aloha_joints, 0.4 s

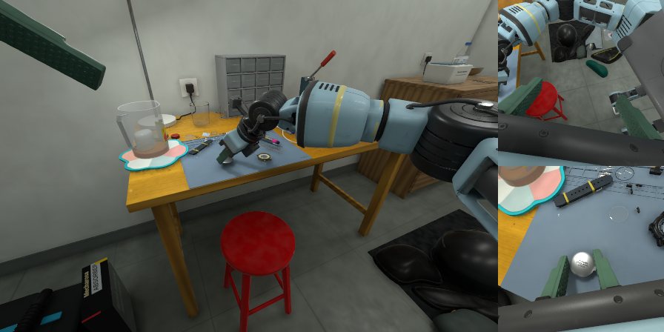R joints -34 145 78 76 -88 48 14, 778 -183 766, 57 32 -76, 49 -87 0, 36. L joints 134 26 -38 103 -60 89 -26, 437 32 1016, -16 -78 -60, -91 36 -23, 110. Torso joints 140. Camera 285 -36 1047, 78 -35 -52, -41 -91 0
[2.339, 0.452, -0.662, 1.796, -1.048, 1.547, -0.462, 1.00, -0.599, 2.523, 1.361, 1.325, -1.529, 0.841, 0.238, 0.32, 0.140]

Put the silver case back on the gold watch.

[2.339, 0.452, -0.661, 1.795, -1.048, 1.547, -0.462, 1.00, -0.508, 2.500, 1.264, 1.431, -1.701, 0.876, 0.626, 0.00, 0.140]
